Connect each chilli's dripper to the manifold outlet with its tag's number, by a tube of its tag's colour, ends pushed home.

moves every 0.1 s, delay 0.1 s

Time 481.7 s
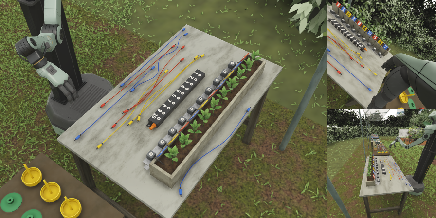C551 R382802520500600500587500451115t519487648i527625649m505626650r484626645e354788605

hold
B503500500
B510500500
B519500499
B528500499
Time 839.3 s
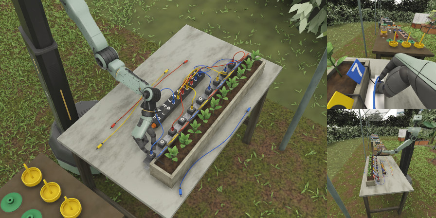C551 R484851471533586462422503438005t519540648i521573650m508554579r487550572e427803577

R501494499499500503500t500499500m500498508r500499506
Rr500499504
Rm500500506r500500503
Rt500501500i500498500m499500504
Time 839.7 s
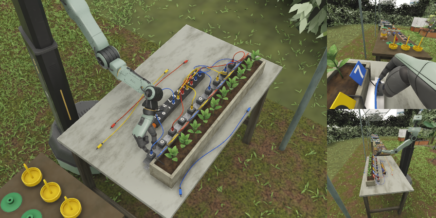C551 R484850471531587461422500438005t519539648i521573650m508552587r487548579e428802577

Rt500504500i500495500
Ri500495500
Rt500504500i500496500
Rt500501500i500497499
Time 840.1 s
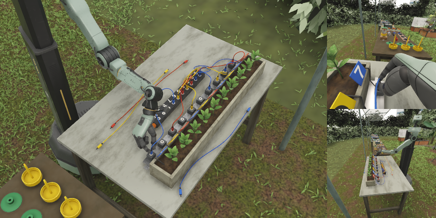C551 R484850471531587461422500438000t519543648i522569650m507552590r487549579e428802577

Rt501507498i501492497m500500498r500500498
Rt501512496i502487495m501500496r500500496
R500503501t501513496i502487496
R500505501t502514495i503485495m500500496r500500496
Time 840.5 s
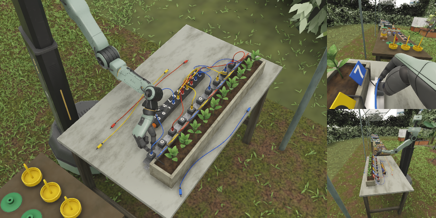C551 R484850471531587461422500438000t520545648i522565649m508552586r487549576e428802577

R499507501t502515495m500500496r500500497
R499510501t501514496i502487495m500500496r500500497
R499512501t501512496i501488495m500500496r500501497
R499513502t501511497i501490496m500500496r500501497
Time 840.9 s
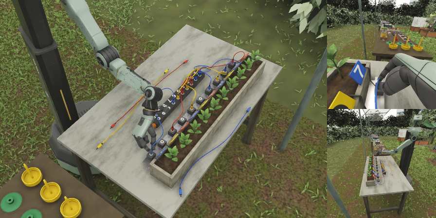C551 R484851471532586460422500438000t520544648i523564649m508552582r487549572e428802577

R499515502t500510497i501491497m500500496r500501497
R499517502m500500497r500501497
Rm500501497
R498516502r500501498
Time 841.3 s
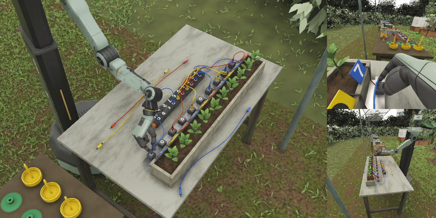C551 R484851471532586459422500438000t521543648i522564649m508553577r487550569e428802578

Ri501492497m500502498r500501499
Rt500510497m500501499
Ri501493498
R497517501t500511497
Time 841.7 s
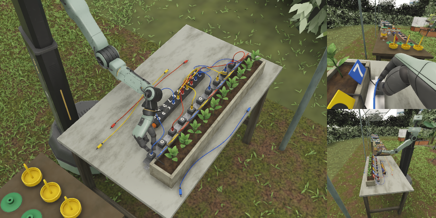C551 R484851471532586459422500438000t521543648i522564649m508554576r487551568e428803578

R495518501i501492497
R496517500
R498514500
R499514501
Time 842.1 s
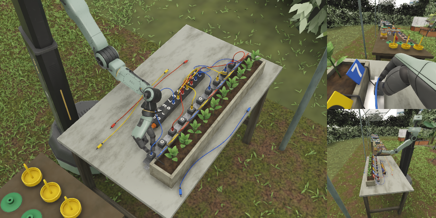C551 R483853470532586460422500438000t522543648i522564649m508554576r487551568e427803577

R500514501
R500514502
hold
R499514502t499512496i502490497
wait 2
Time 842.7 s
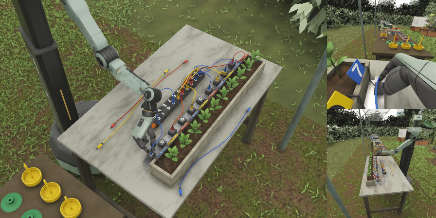C551 R483853470532586460422500438000t522544648i523565650m508554576r487551568e427803577

R499507501t499511497
R500501500
R500499499t499510497i501492497
R500499500t499509497
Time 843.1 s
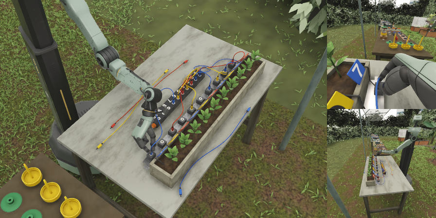C551 R483852470531587461422500438000t521544648i523565650m508554576r487551568e428803577

Rt500506498i500496498m500500502r500499502
Rt499500500i499503500m500498507r500497507
Rt499496500i498508500m500497510r500498508
Rt499495500i499508500m500499510r500499507
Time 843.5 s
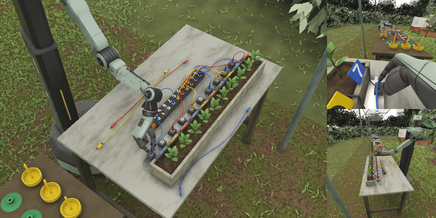C551 R483852470531587461422500438000t520542649i522568650m508552582r487549574e428802577

Rt499495500i499507501r500500506
R498498502t500498500i500502501m500500503
R495492510t500498500i500502500m500500502
R492485519i500501500m500500502
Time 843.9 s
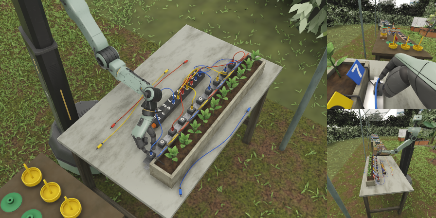C551 R482850472531587461422500438006t520538648i521574650m508552588r487549579e426805579

R492478528500499501500
R495474534502497502500
R500476535506489506500
R504480533510480511500
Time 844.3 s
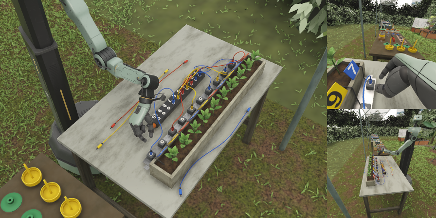C551 R480840486530589467427499432008t520537648i521575650m508552590r487549579e422812587

R508485533512475514500
R511490534511474515500
R513495535509473517500
R515497536508473517500
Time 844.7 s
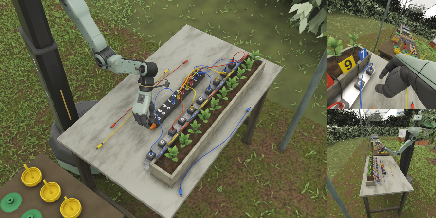C551 R484836502516598491459498409008t519537648i521575650m508552590r487549579e423813590

R517499537506473517500
R517500536504473517500
R516501537502473517500
R516501538500472516500
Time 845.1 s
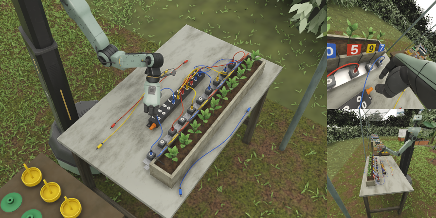C551 R490836519491600499500499400008t519537648i521575650m508552590r487549579e427814596

R516502539498472515500
R516502540497472515500
R516502541496472514500
R515502540494472512500
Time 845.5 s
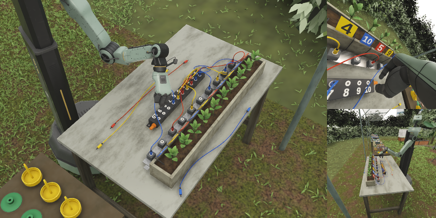C551 R497836538470594482547498412008t519537648i521575650m508552590r487549579e427818606

R514503540493471511500
R513503541492471511500
R512502541491471509500
R512503541491471507500
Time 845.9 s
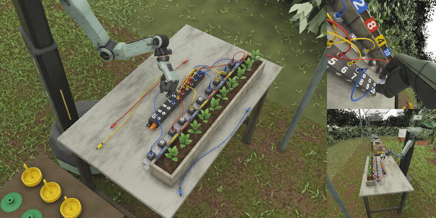C551 R503837555470585456581498442008t519537648i521575650m508552590r487549579e421823617

R511503541490471506500
R510503541490470504500
R509503540491470503500
R509503539491470502500
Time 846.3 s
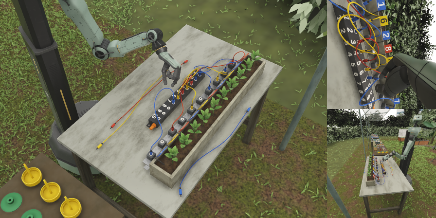C551 R509838573490574434599499484008t519537648i521575650m508552590r487549579e409829625

R509503539491469500500
R508503538492469499500
R507503537493469498500
R508503536493469497500
